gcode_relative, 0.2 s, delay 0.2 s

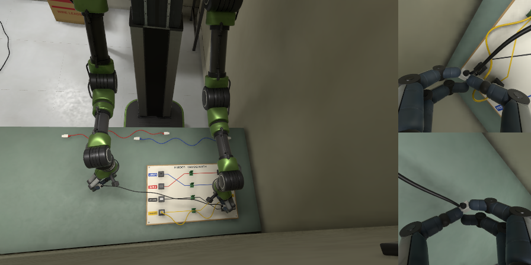R 621 -230 118, 37 -38 -85, 46 -71 53, 2, tips 0 -11 129, 12 14 131, -12 1 127. L 730 308 120, 51 28 -81, -69 -43 -58, 1, tips 0 11 130, 12 -14 131, -12 0 127. Base. Camera 844 -7 1162, -41 19 -89, 7 98 18

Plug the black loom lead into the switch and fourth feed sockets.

T1 G91 G1 X0.1 Y-3.1 Z-0.7 A0.1 B0.0 C0.0 S0.0
T2 G91 G1 X0.0 Y-2.6 Z0.9 A0.2 B0.0 C0.0 S0.0
M100 (base) 0.0 20.1 0.1
